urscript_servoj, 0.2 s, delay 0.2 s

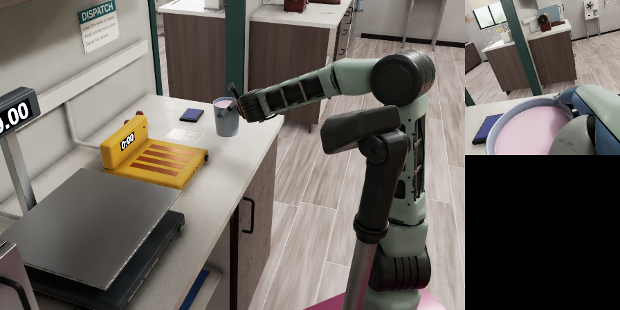R joints 19 10 45 113 85 -34 -7, 902 98 145, 70 45 -56, 54 -84 0, 81, tips 10 -5 104, 17 94 102, 3 88 105, -11 87 103, -24 89 84. Camera -257 630 753, 77 -37 -52, -43 -90 1
servoj([0.3370, 0.1750, 0.7814, 1.9791, 1.4900, -0.5968, -0.1185])
rq_move(0)
set_thumb([0.010, -0.005, 0.104])
set_index([0.017, 0.094, 0.102])
set_middle([0.003, 0.088, 0.105])
set_ring([-0.011, 0.087, 0.103])
set_little([-0.024, 0.089, 0.084])

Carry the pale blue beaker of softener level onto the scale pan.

servoj([0.3331, 0.1040, 0.8058, 1.9362, 1.6686, -0.5636, -0.2956])
rq_move(39)
set_thumb([0.014, 0.028, 0.106])
set_index([0.017, 0.075, 0.107])
set_middle([0.003, 0.076, 0.106])
set_ring([-0.011, 0.083, 0.103])
set_little([-0.023, 0.089, 0.085])
